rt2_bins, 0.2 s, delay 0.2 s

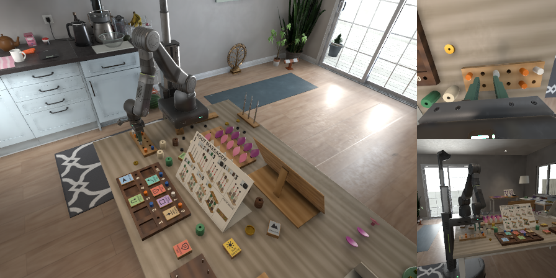R 158 -376 96, 1 0 -100, -100 -2 -1, 31. Base. Camera 1301 -629 1042, -63 42 -65, 53 84 3

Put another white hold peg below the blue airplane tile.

0 127 128 119 128 128 128 184 128 128 128
